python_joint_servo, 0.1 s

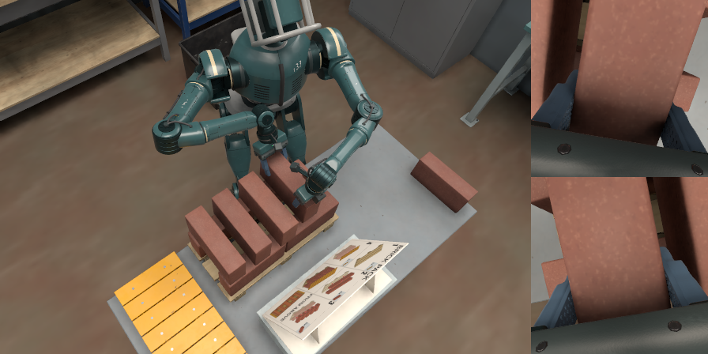R joints 103 39 -95 137 -106 80 80, 366 -81 308, 40 14 -90, 35 -94 1, 67. L joints 92 2 -83 57 -81 99 -103, 508 -29 308, -20 -8 -98, -35 94 -1, 67. Torso joints 391. Base. Camera 1065 -390 1536, -47 18 -86, 30 95 4
right.servo_j([1.798, 0.681, -1.663, 2.391, -1.854, 1.397, 1.400])
right.gripper.move(0.067)
left.servo_j([1.597, 0.040, -1.444, 1.002, -1.406, 1.736, -1.795])
left.gripper.move(0.067)
torso.move(0.391)
base.move(0.000, 0.000, 0.000)

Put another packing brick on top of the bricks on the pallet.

right.servo_j([1.782, 0.666, -1.670, 2.384, -1.875, 1.394, 1.411])
right.gripper.move(0.057)
left.servo_j([1.588, 0.052, -1.445, 1.002, -1.408, 1.733, -1.807])
left.gripper.move(0.057)
torso.move(0.392)
